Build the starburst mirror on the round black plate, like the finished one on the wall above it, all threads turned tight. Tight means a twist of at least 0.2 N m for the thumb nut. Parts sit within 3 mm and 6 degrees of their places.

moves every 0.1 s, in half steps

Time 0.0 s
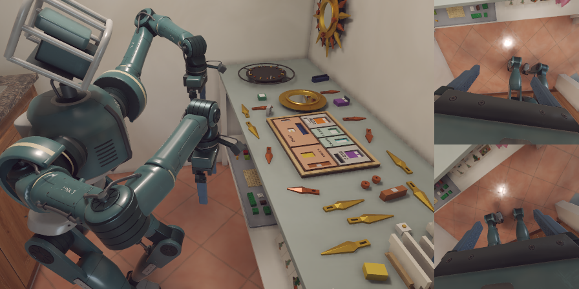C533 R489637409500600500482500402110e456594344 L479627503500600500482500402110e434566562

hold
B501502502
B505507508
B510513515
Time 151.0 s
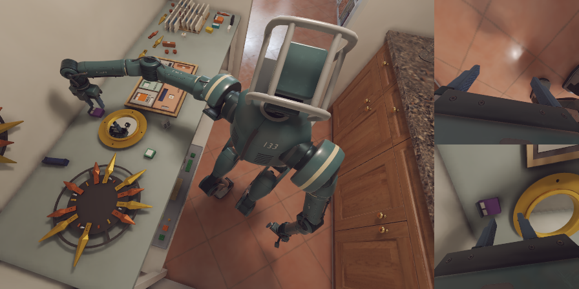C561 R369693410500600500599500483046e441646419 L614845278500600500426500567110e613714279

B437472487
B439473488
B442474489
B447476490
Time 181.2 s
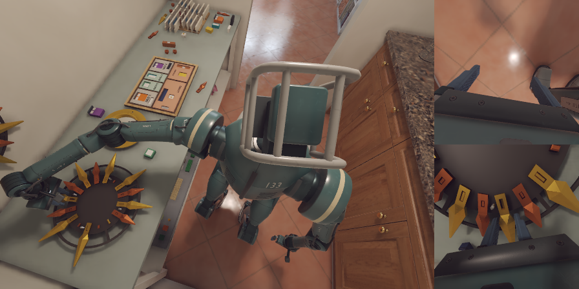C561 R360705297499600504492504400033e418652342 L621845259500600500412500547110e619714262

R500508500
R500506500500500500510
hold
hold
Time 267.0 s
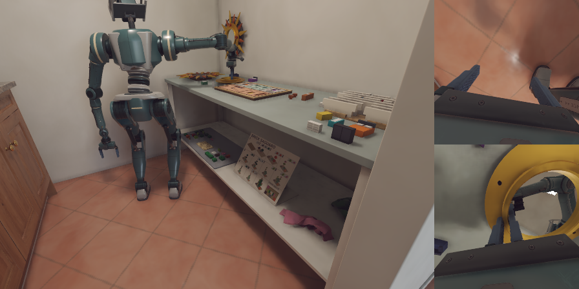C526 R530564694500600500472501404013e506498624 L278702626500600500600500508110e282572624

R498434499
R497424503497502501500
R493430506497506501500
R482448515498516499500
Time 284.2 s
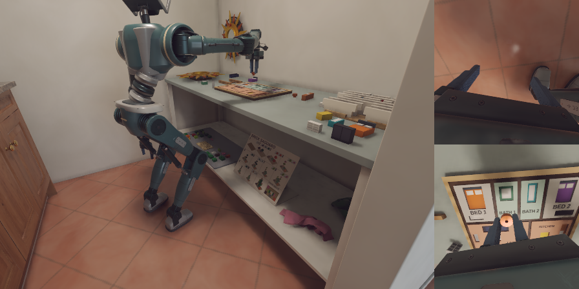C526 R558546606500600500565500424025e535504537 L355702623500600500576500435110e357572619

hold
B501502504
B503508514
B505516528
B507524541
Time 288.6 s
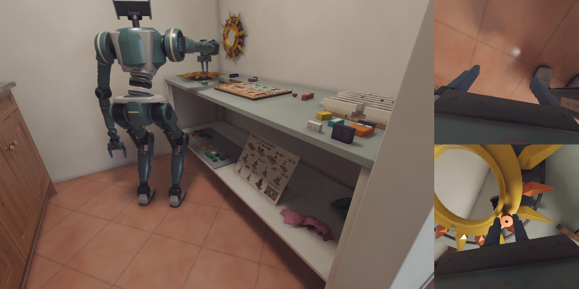C526 R474555723500600498596499472025e493508652 L296702624500600500599500488110e299572621

R502502501
hold
R500504500
R500504500
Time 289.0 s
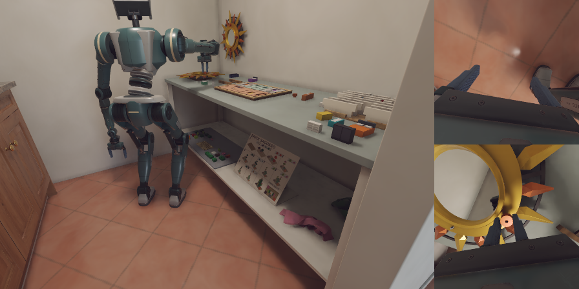C526 R474556723500600498596499472025e493508652 L296702624500600500599500488110e299572621

R500504500
R501504498499500497500
hold
R500500500500500500500
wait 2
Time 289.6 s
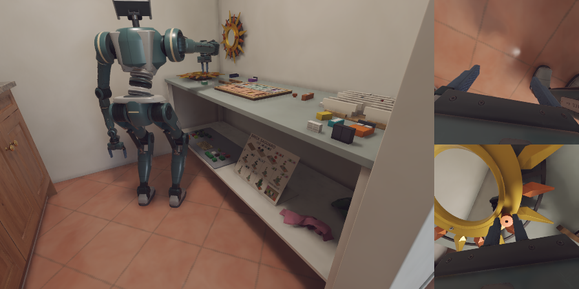C526 R474556723501600498596499472025e493508652 L296702624500600500599500488110e299572621

hold
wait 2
R501500498500524500500
R501500498500550500500
R501500498499578502500
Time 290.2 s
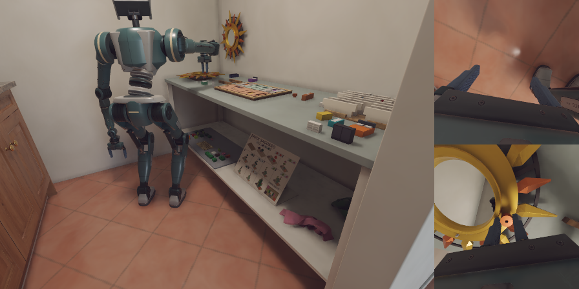C526 R474556723501600498587499450025e493508652 L296702624500600500599500488110e299572621

R501500498499600502500
R501500498499612502500
R501500496499614502500
R501500496499614502500
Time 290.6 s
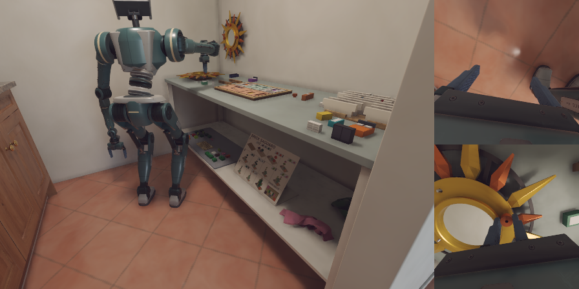C526 R474556723499600499525499403025e493509651 L296702624500600500599500488110e299572621

R501500496499616502500
R501500496499616502500
R501500496497614501500
R501500496497614501500
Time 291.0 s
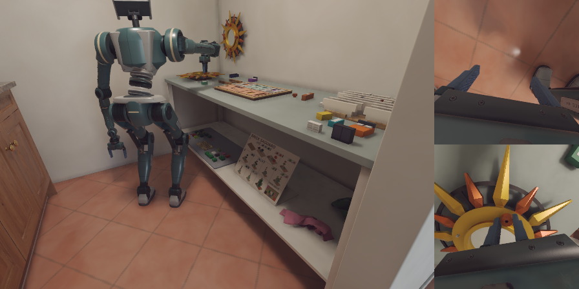C526 R474556723498600500446499416025e494510651 L296702624500600500599500488110e299572621

R501500496497614501500
R501500496497616501500
R501500496497616501500
R500500496497614501500
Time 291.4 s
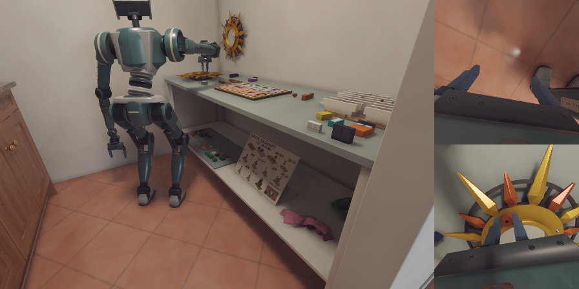C526 R474556723499600502402499483025e494511650 L296702624500600500599500488110e299572621

R500500496499614502500
R500500496499614502500
R500500496499616504500
R500500496499616504500
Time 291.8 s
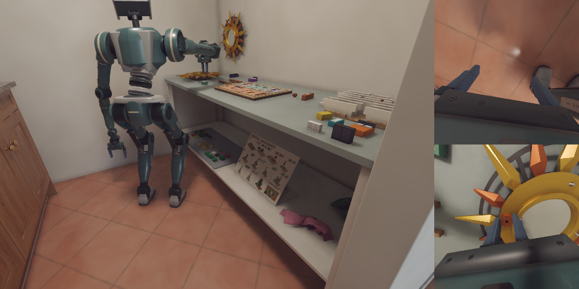C526 R474556723500600503421499561025e494513650 L296702624500600500599500488110e299572621

R499500497499614504500
R499500497499614502500
R499500497499614502500
R501500498499614502500
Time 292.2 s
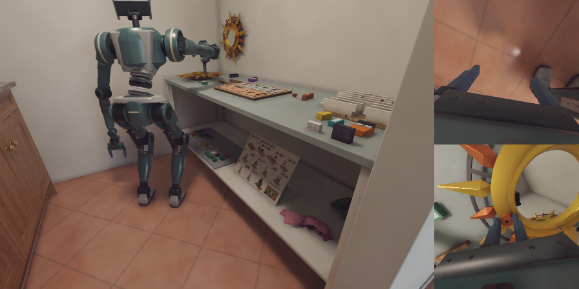C526 R474557723502600502490498599025e493514650 L296702624500600500599500488110e299572621

R501500498499614502500
R501500498499616502500
R501500498499612502500
R501500498499592502500
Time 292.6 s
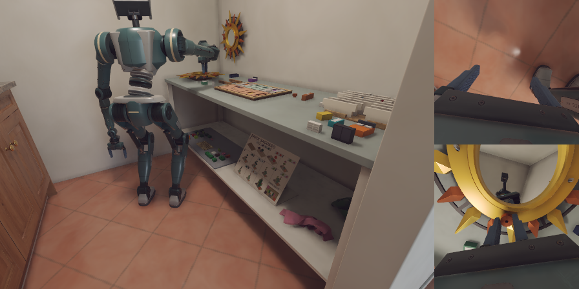C526 R474557723502600501565498576025e492516651 L296702624500600500599500488110e299572621

R501500498499566502510
R501500498499536502508
R500500500500514500500
hold
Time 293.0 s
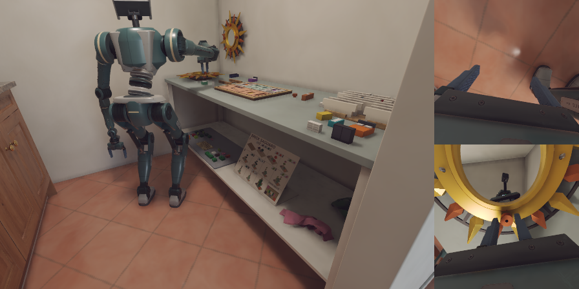C526 R474557722502600500580498559033e491516651 L296702624500600500599500488110e299572621

R500500500500496500500
R500500500500476500500
R500500500500450500500
R500500500500420500500
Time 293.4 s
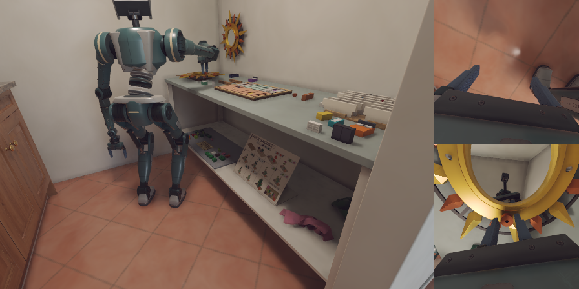C526 R474557722502600500564498577033e492516651 L296702624500600500599500488110e299572621

R501498498500396500500
R501500498500384500500
R500500500500382500500
R500500500498382499500
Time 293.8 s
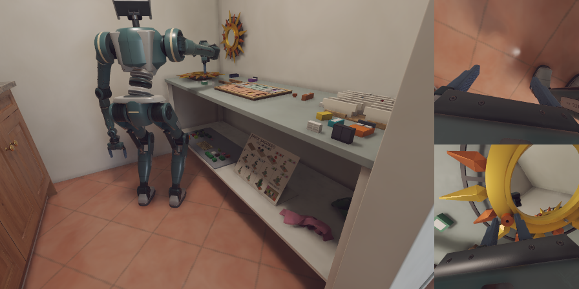C526 R474557722501600501487499599033e493514651 L296702624500600500599500488110e299572621

R502500501498382499500
R500500500500382500500
R500500500500382500500
R500500500501382498500
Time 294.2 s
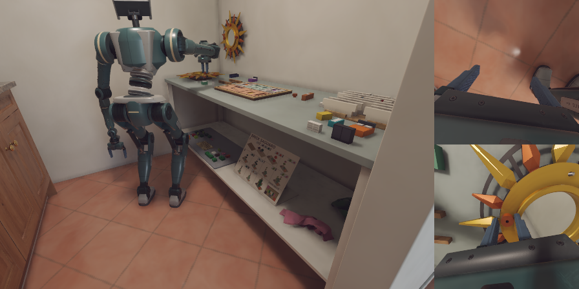C526 R474557722500600500417500555033e493513651 L296702624500600500599500488110e299572621

R500500500501382498500
R500500500500382500500
R502500501500382500500
R500500500501382498500
